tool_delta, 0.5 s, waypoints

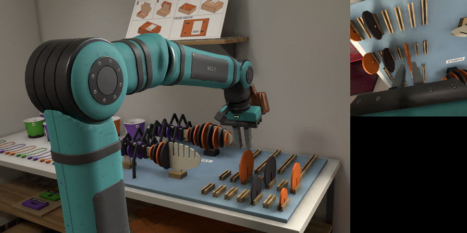R 186 338 1055, 14 97 22, -85 0 53, 18. Camera 475, -1 22 97, 100 6 0

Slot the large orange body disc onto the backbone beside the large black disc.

R511501541
